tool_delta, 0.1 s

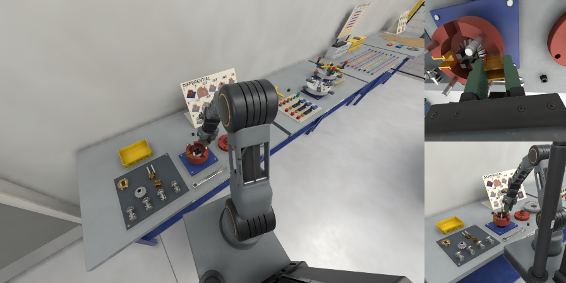R -35 591 484, -19 98 2, 81 14 57, 25. Base. Camera 1564, 0 77 63, 100 0 0

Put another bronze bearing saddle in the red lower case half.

R500500503499500501475 B500500500
